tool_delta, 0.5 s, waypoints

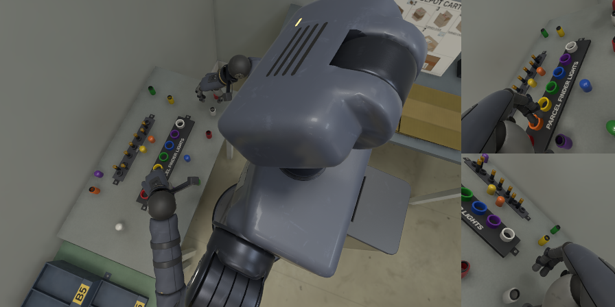R -75 802 519, 0 100 0, -98 0 19, 48, tips 15 15 124, 24 78 125, 6 79 125, -10 40 66, -21 39 60. L -221 803 171, 0 100 0, 56 0 -83, 48, tips 15 -15 124, 24 -78 125, 6 -78 125, -10 -40 66, -21 -39 60. Base. Camera 1777, 0 94 34, 100 0 0

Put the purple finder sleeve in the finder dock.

R500500529499500500479t501510499i499492500m500493499r500500500l500500499 L499500529500500500493t500497500i500503500m500503500r500500500l500500499
